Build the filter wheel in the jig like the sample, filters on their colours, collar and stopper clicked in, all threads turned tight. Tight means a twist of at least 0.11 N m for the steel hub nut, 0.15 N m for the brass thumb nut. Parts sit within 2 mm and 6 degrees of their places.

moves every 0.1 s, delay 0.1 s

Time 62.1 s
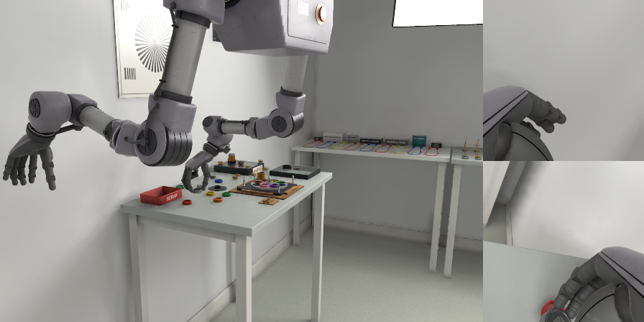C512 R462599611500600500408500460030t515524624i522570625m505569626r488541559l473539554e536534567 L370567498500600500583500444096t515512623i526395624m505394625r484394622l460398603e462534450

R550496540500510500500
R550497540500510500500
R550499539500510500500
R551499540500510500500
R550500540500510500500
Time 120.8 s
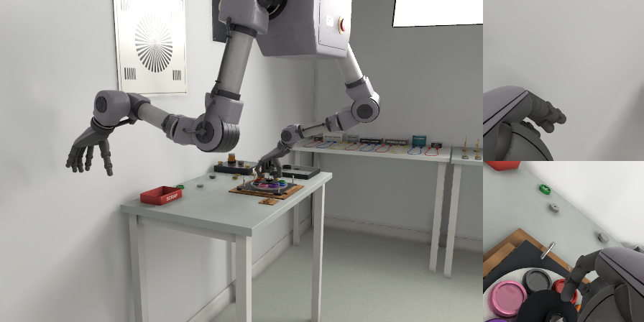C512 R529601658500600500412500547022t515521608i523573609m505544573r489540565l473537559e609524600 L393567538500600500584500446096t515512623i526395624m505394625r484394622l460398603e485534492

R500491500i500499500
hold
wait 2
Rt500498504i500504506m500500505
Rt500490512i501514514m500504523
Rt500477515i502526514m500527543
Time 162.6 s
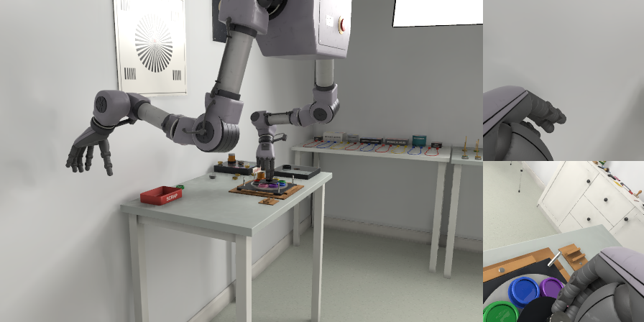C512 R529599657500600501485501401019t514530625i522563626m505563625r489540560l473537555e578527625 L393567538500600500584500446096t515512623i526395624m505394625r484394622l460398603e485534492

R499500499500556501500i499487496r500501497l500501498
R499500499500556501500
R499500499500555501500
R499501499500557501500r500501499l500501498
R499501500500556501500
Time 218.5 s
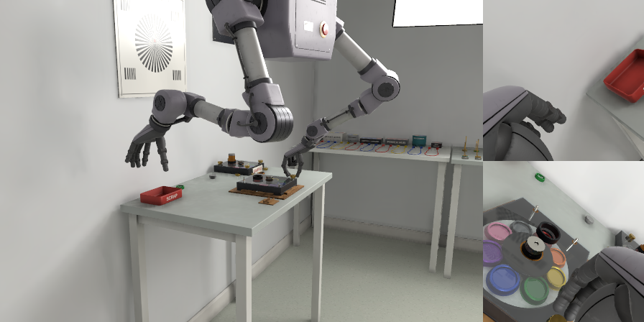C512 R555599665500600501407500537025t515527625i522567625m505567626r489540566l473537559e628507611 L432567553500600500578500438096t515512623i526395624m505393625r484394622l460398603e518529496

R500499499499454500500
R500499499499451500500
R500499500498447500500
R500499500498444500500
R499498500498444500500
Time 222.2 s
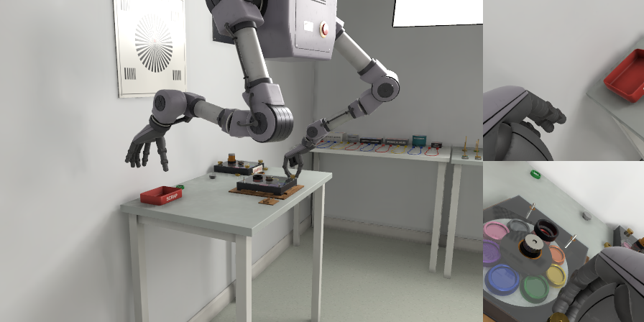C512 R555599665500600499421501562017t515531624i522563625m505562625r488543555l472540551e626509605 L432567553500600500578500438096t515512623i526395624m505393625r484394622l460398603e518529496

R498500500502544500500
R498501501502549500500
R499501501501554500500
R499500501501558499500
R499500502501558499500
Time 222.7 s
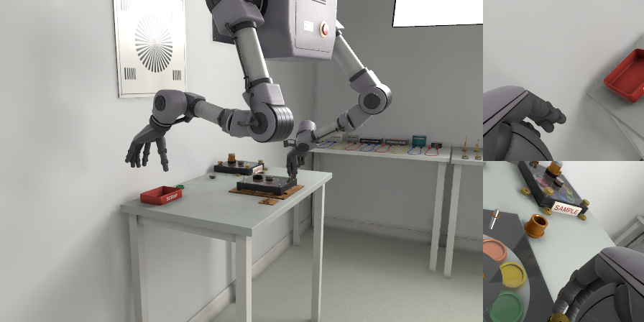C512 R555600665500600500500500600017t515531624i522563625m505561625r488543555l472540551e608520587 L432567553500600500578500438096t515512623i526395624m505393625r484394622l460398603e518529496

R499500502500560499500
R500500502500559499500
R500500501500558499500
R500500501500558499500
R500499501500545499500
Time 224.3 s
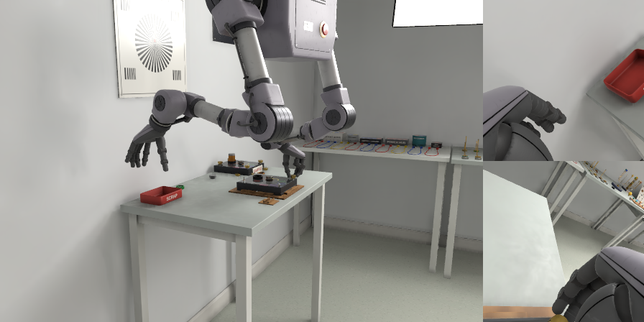C512 R554599666500600500579500562021t514528624i522564625m505564625r488543555l472540551e588530589 L431567553500600500578500438096t515512623i526395624m505393625r484394622l460398603e518529496

R500499498500443501500
R500499499500444501500i500499500
R500500499500443501500i500500501m500502500r500499503l500499502
R500500499500443501500i500501500r500498505l500499504
R501500499500444501500r500499504
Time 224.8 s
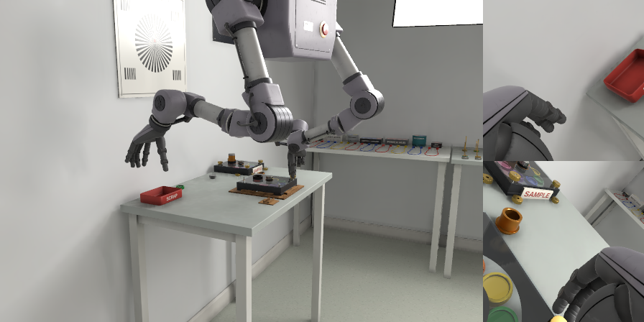C512 R554599665501600500488500599023t514527624i522565625m505565625r488542557l472539552e613518589 L432567553500600500578500438096t515512623i526395624m505393625r484394622l460398603e518529496

R501499499500447501500
R501499500500452501500t501500500r500500503l500499503
R500499500499455501500i500501501r500499504l500499504
R500500500499455501500r500499504
R501500500499456500500
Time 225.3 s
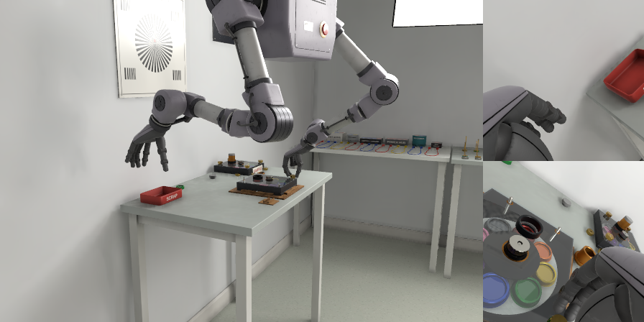C512 R554599665500600500414500552024t515527624i522566625m505566625r489540563l473538558e628507611 L432567553500600500578500438096t515512623i526395624m505393625r484394622l460398603e518529496

R501500500499455500500l500500501
R500499500499453500500r500500501
R500499500499451500500m500501500r500500501
R500499499498446500500r500500501
R500499500498443500500
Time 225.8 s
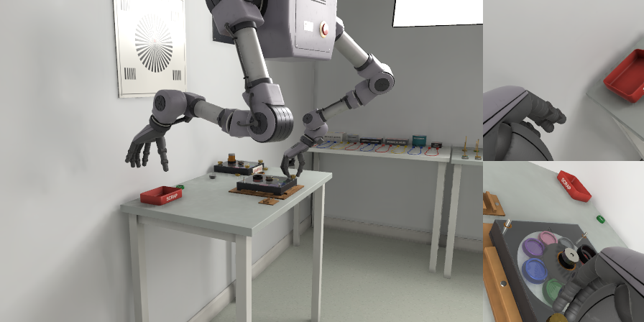C512 R555599665501600501405501469024t515527624i522567626m505567625r489540565l473538559e627501637 L432567553500600500578500438096t515512623i526395624m505393625r484394622l460398603e518529496

R500498500498444500500l500500501
R500499500498443500500
R500501500499443499500
R499502500499442499500
R499502500499444499500
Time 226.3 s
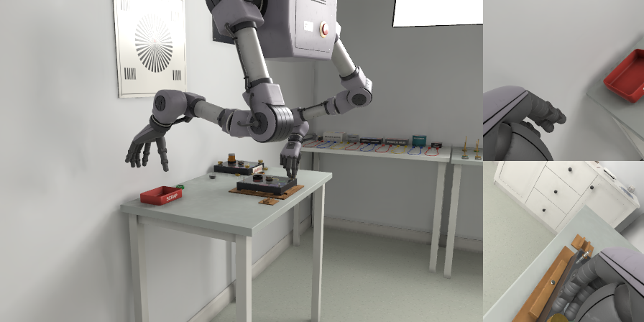C512 R555599665499600501478501403025t515527624i522567626m505567625r489540566l473538560e607519637 L432567553500600500578500438096t515512623i526395624m505393625r484394622l460398603e518529496

R499500501499456498500
R500499500499478498500
hold
R501500500500499499500
hold
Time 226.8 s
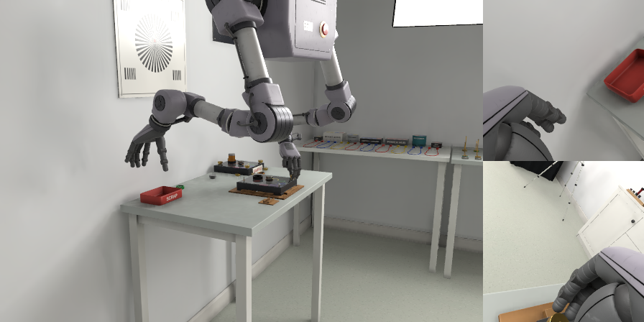C512 R555599665500600500528500404025t515527624i522567626m505567625r489540566l473538560e595527632 L432567553500600500578500438096t515512623i526395624m505393625r484394622l460398603e518529496

hold
Rt500504500i500495500m500496500
Rt500505500i499494500m500495500
Rt500505500i499493500m500495500
Rt500499500i500498499m500495500
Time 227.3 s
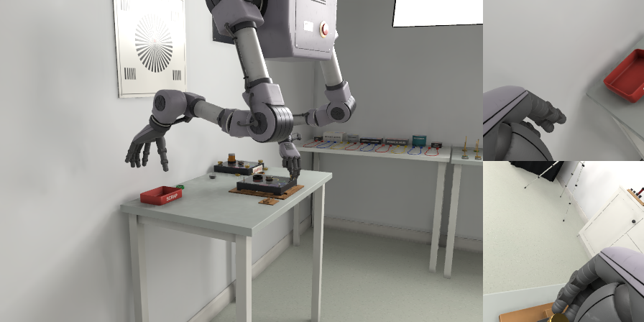C512 R555599665500600500528500404019t515529625i522563626m505563626r489540566l473538560e595527632 L432567553500600500578500438096t515512623i526395624m505393625r484394622l460398603e518529496

Rt500502500i500496499m500499500
Rt501508498i500495498m500498499l500500499
Rt501513497i499493498m500497498r500500497l500500497
Rt501514496i499492498m500495498
R500500500500513500500m500495498r500500497l500500497
R500501499500535500500r500500497l500500498
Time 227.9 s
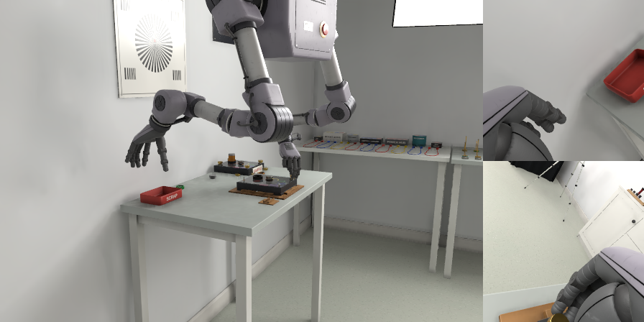C512 R555599665500600500526500403017t515530625i522562626m505561625r489540563l473538557e595527632 L431567553500600500578500438096t515512623i526395624m505393625r484394622l460398603e518529496

R500500499500551500500i499491497m500496498l500500498
R500500499500557501500r500500497l500500498
R500500499500559501500
R499500499500560501500t503513497i499492498r500501497l500501498
R499500499500560501500
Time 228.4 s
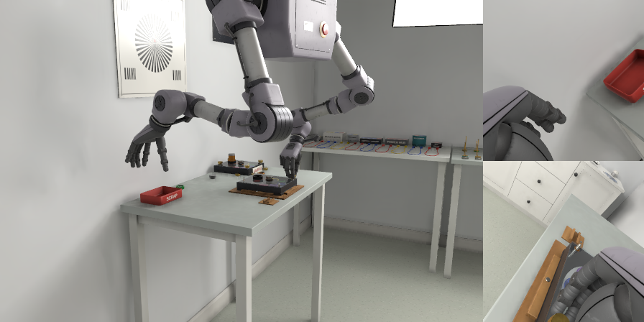C512 R555600665501600500429501430017t513530625i522561626m505561625r489540559l473538554e620507640 L432567553500600500578500438096t515512623i526395624m505393625r484394622l460398603e518529496

R499500500500558501500
R499500500501555501500t504513496r500501499l500501498
R499500499501551501500
R499500499501547501500
R499500500501545501500r500501499l500501499
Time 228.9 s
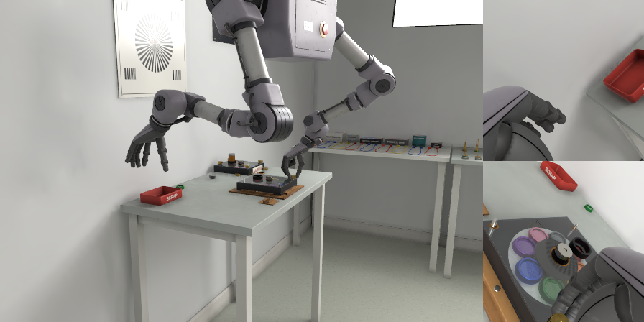C512 R555600665501600499401501510017t515530624i522562626m505561625r488542557l472540551e630502628 L432567553500600500578500438096t515512623i526395624m505393625r484394622l460398603e518529496

R499500500501543501500
R499500500501544500500
R499500500501544499500
R499500500502544499500
R499500500502548500500
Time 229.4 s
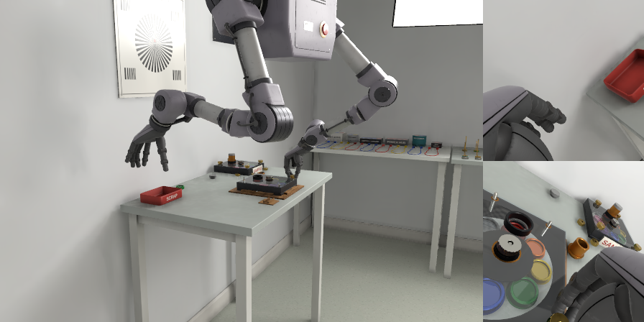C512 R555600665500600499437501578017t515530624i522562626m505561625r488543556l472540550e623511600 L432567553500600500578500438096t515512623i526395624m505393625r484394622l460398603e518529496

R499500500501555500500
R499500501501558500500
R499500501501559499500
R499500501500560499500
R500500501500559499500
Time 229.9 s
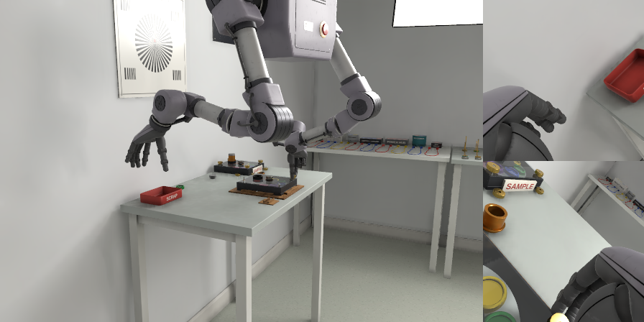C512 R555600665499600500542500591017t515530624i522562626m505561625r488543556l472540550e598526586 L432567553500600500578500438096t515512623i526395624m505393625r484394622l460398603e518529496

R500500501500559499500
R500499501500558499500
R500499501499544499500
R499499501499522498500
hold
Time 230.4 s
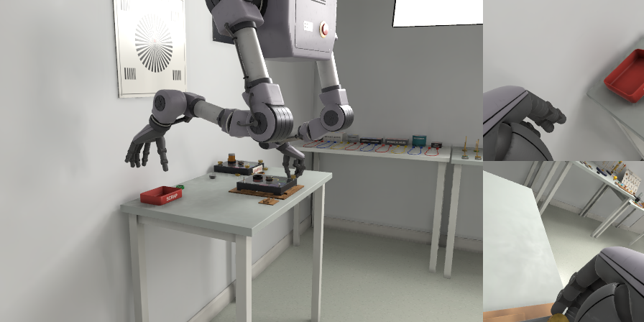C512 R555600665499600500595500532017t515530624i522562626m505561625r488543556l472540550e583533595 L431567553500600500578500438096t515512623i526395624m505393625r484394622l460398603e518529496

hold
hold
hold
R500499501500498500500t501509498i499494498m500498499
R500499501500496501500t500503500i500498500m500499500
R500499500500491501500t500499500i500501500m500501500
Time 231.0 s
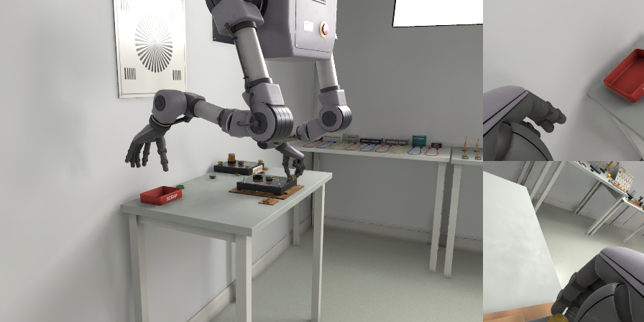C512 R555600665501600500595499533017t515530624i522562626m505561625r488543556l472540550e581534596 L432567553500600500578500438096t515512623i526395624m505393625r484394622l460398603e518529496

R499498500500485500500
R499498500500469500500i500501500m500501500
R499499500500453500500t500499500i500501500m500501500
R500499499500445500500t500497500i500503500m500502499
R500499499500443500500t500496500i500503500
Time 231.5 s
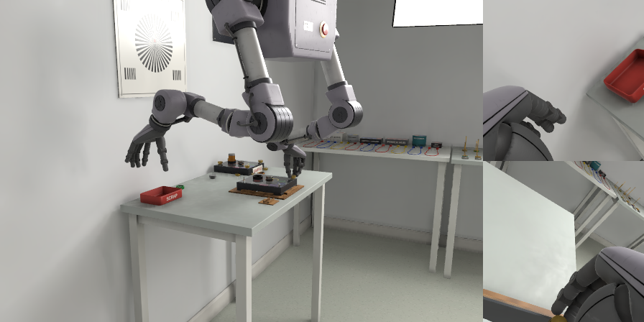C512 R554599666501600500556500583022t515527625i522565626m505564625r488543556l472540550e593528587 L431567553500600500578500438096t515512623i526395624m505393625r484394622l460398603e518529496

R500499499500443501500
R501500498500443501500t501500500i500503500r500498504l500498504
R501500498500444501500t500502500i500501499m500501501r500497506l501497505
R500500499500445501500t500502500r500498508l501498506
R500499500500448502500l500499505
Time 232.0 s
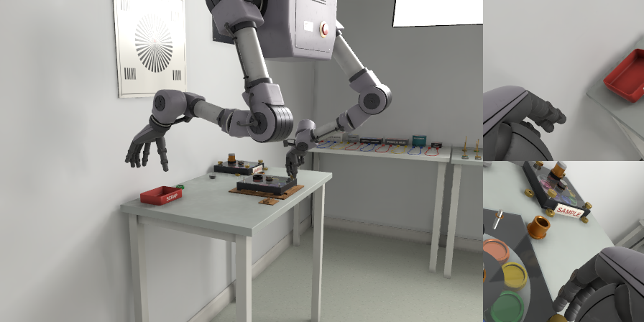C512 R554599665501600500467500595026t515526625i522567626m505566625r489540561l473538555e613518589 L432567553500600500578500438096t515512623i526395624m505393625r484394622l460398603e518529496

R501500500499452501500r500500504
R501500500499454501500l500500502
R501500500499455501500
R501500500499456500500
R501500500499455500500
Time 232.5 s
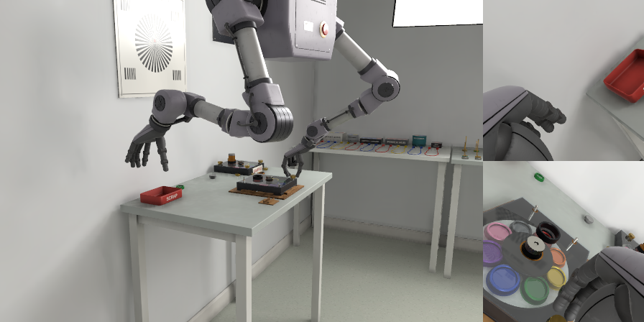C512 R555599665500600501407500537025t515527625i522567626m505567625r489540566l473537559e628507611 L432567553500600500578500438096t515512623i526395624m505393625r484394622l460398603e518529496

R500500500499454500500
R500499500499450500500
R500499499498447500500
R500498499498445500500
R500499500498444500500
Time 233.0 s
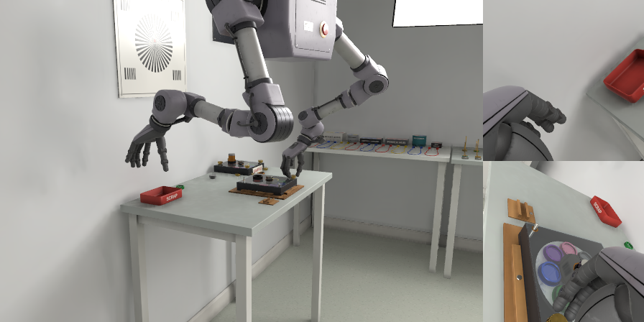C512 R555599665500600501413501451025t515527625i522567626m505567625r489540566l473537559e627501637 L432567553500600500578500438096t515512623i526395624m505393625r484394622l460398603e518529496

R500500500498442500500
R500500500499443499500
R501501500499442499500
R500502501499443498500
R499501500499456498500
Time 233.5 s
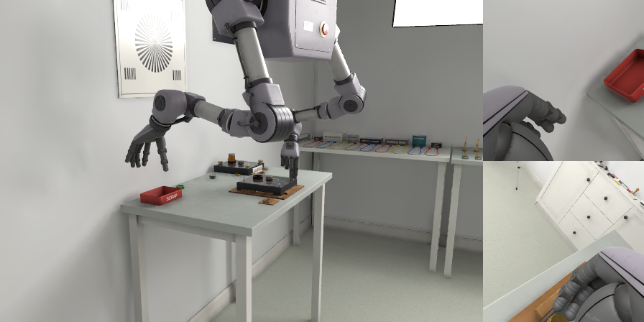C512 R555599665498600501498501400025t515527625i522567626m505567625r489540566l473537559e607519637 L432567553500600500578500438096t515512623i526395624m505393625r484394622l460398603e518529496

R499499499499478498500
hold
hold
hold
Rt500504500i500496500m500496500
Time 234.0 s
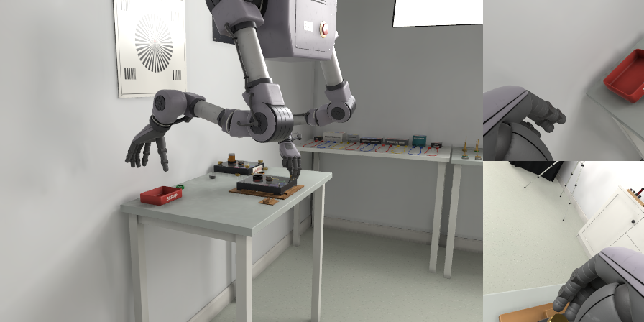C512 R555599665500600500528500404025t515527625i522567626m505567625r489540566l473537559e595527632 L432567553500600500578500438096t515512623i526395624m505393625r484394622l460398603e518529496

Rt500506500i499494500m500495500
Rt500503500i499494500m500495500
Rt500500499i499494500m500494500
Rt501507498i500496499m500497499
Rt502519495i499492497m500494497r500500498l500500498
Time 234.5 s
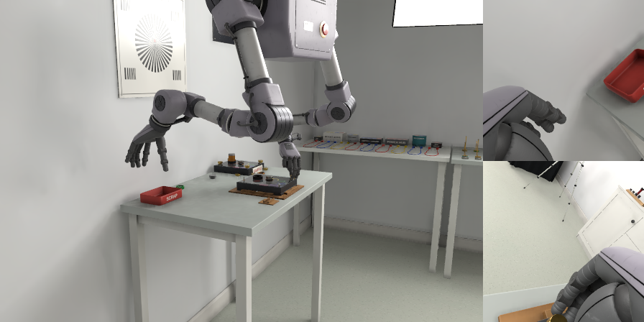C512 R555599665500600499527499404018t514528624i522561626m505561626r489540566l473537559e595527632 L432567553500600500578500438096t515512623i526395624m505393625r484394622l460398603e518529496

Rt503529490i499489495m500490494r500500497
Rt504531488i499486495m500488494r500500497l500500497
R500501500500512500500i499485494m500487494r500500497
R501501499501535500500r500500497l500500498
R501500499500551500500r500500497l500500498
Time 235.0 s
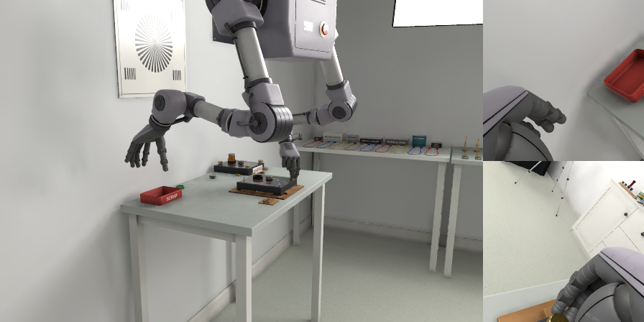C512 R555600665500600500515500401015t514531624i522562625m505561625r489540562l473537556e597526633 L431567553500600500578500438096t515512623i526395624m505393625r484394622l460398603e518529496

R500500499500558501500r500501497l500500498
R500500499500558501500
R500500498500559501500i499485495r500501498l500501498
R499500499500559501500
R499500499500559501500r500501498l500501498
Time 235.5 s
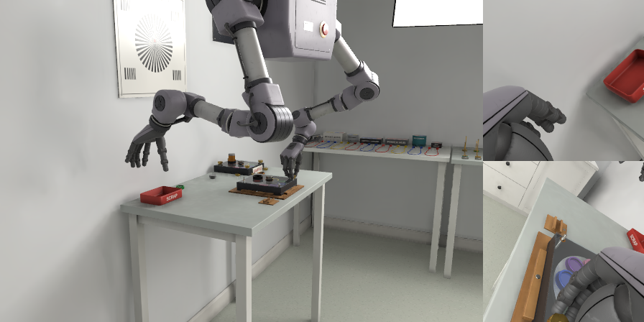C512 R555599665501600500416501446015t513531624i522562625m505561625r488541558l473538553e624504639 L432567553500600500578500438096t515512623i526395624m505393625r484394622l460398603e518529496

R499500499500556501500
R499500499501551501500
R499500499501546501500r500501499l500501499
R499500499501545501500
R499500500501544501500
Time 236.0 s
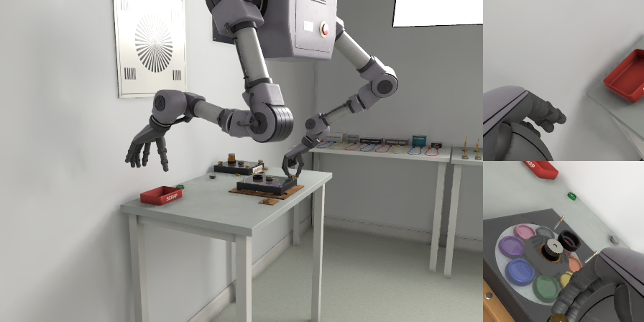C512 R555599665500600499403501525015t514531624i522562626m505561625r488543556l472539551e630503622 L432567553500600500578500438096t515512623i526395624m505393625r484394622l460398603e518529496

R498500500501544500500
R498500500501544500500
R498500500501546500500t506529489l500501500
R499500501501548499500
R498500501501554499500
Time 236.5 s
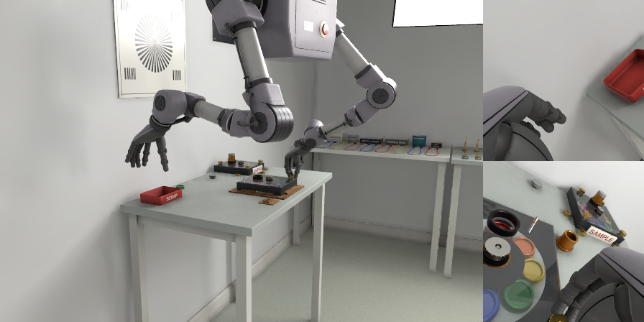C512 R555600665500600499452501588015t514531624i522562626m505561625r488543555l472540551e621513597 L432567553500600500578500438096t515512623i526395624m505393625r484394622l460398603e518529496

R499500501501557500500
R499500501501558500500
R499500502501559499500
R500500502500559499500
R501500501500559499500t509530488i499487495
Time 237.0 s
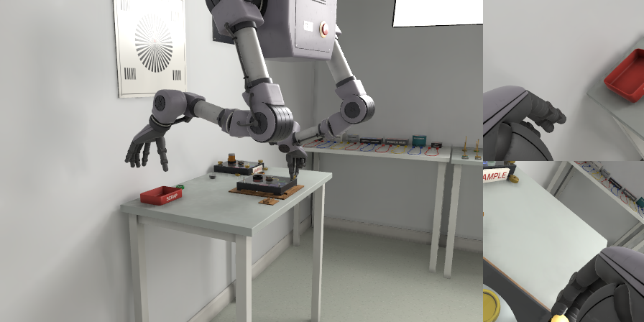C512 R554600666499600500551501586014t513531624i521559625m505562625r488543555l472540551e598526586 L431567553500600500578500438096t515512623i526395624m505393625r484394622l460398603e518529496

R503500499499559498500
R502500498499545498500i499491496m500485493
R502499498499522498500
Rt506527489m500481491
Rt500522491m500480491
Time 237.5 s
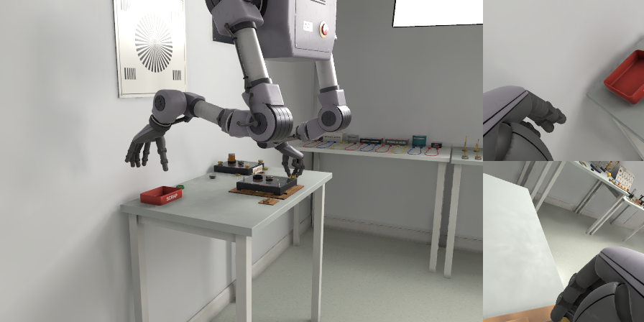C512 R554599667500600501595500531008t519536623i521555623m505564626r488543555l472540551e581534597 L431567553500600500578500438096t515512623i526395624m505393625r484394622l460398603e518529496

R502501495t499521491i500494498m500481491
Rt500510496i500497499m500491496
Rt501500500i500501500m500501500
hold
Rt500500499i500501500m500501500
Rt499500500
Rt499499500i500501500m500501500
